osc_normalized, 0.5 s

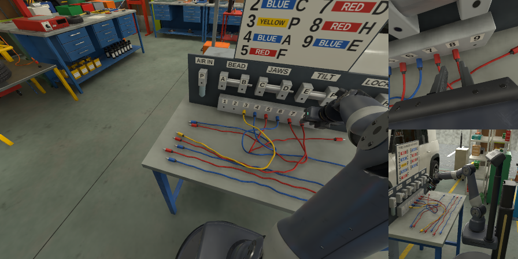R 603 -160 94, 57 2 -82, 3 -100 0, 27. Base. Camera 18 176 531, 66 20 -73, 29 -96 0

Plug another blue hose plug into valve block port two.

[-0.346, 0.634, 0.063, 0.005, -0.008, 0.522, 0.53, 0.000, 0.000, 0.000]
